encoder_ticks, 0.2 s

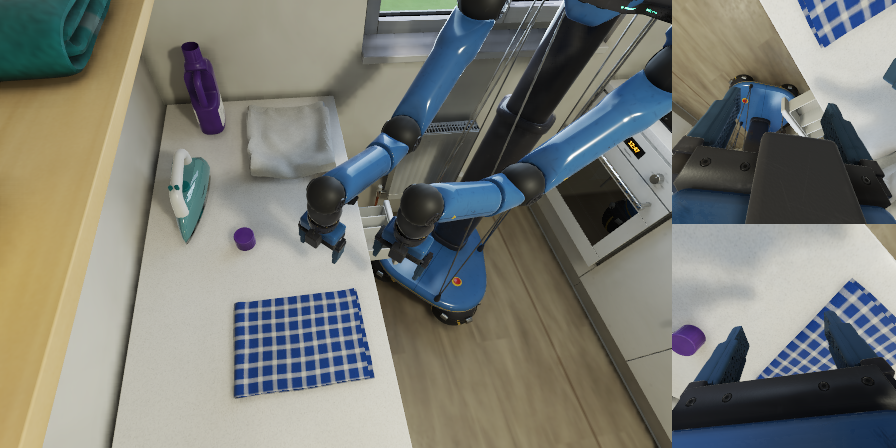R joints 0 47 62 -3 -110 -4, 681 -232 139, -1 -5 -100, -4 100 -5, 85. L joints -26 50 65 0 -115 28, 623 -55 185, 0 0 -100, 4 -100 0, 94. Torso joints 756. Camera 1022 21 907, -46 -29 -84, -59 80 5
2053,2587,2755,2013,796,2007,85,1747,2622,2785,2048,738,2372,94,756

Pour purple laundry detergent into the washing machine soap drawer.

2063,2583,2735,1940,810,1930,79,1793,2623,2783,2048,738,2372,94,756
